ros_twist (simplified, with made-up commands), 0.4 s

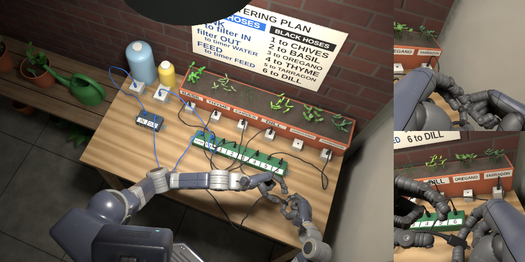R 529 -185 1055, -5 71 -71, 100 7 0, 1, tips 17 35 106, 19 56 108, 6 45 63, -10 43 56, -22 42 51. L 525 -159 1104, 4 -90 -44, -100 -5 1, 28, tips 15 -25 124, 24 -68 125, 6 -68 125, -9 -40 66, -21 -39 59. Base. Camera 90 -176 2372, 31 29 -91, 66 -75 -2

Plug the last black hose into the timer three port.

right_twist: {linear: {x: 0.000, y: 0.000, z: 0.000}, angular: {x: 0.00, y: 0.00, z: 0.00}}
right_gripper: {position: 0.000}
right_thumb: {thumb_x: 0.000, thumb_y: 0.000, thumb_z: 0.000}
right_index: {index_x: 0.000, index_y: 0.000, index_z: 0.000}
right_middle: {middle_x: 0.000, middle_y: 0.000, middle_z: 0.000}
right_ring: {ring_x: 0.000, ring_y: 0.000, ring_z: 0.000}
right_little: {little_x: 0.000, little_y: 0.000, little_z: 0.000}
left_twist: {linear: {x: -0.004, y: -0.015, z: -0.034}, angular: {x: 0.11, y: -0.08, z: 0.07}}
left_gripper: {position: 0.020}
left_thumb: {thumb_x: 0.000, thumb_y: -0.011, thumb_z: -0.001}
left_index: {index_x: -0.001, index_y: 0.008, index_z: -0.001}
left_middle: {middle_x: 0.000, middle_y: 0.006, middle_z: -0.001}
left_ring: {ring_x: 0.000, ring_y: 0.000, ring_z: 0.000}
left_little: {little_x: 0.000, little_y: 0.000, little_z: 0.000}
cmd_vel: {linear: {x: 0.000, y: 0.000}, angular: {z: 0.000}}
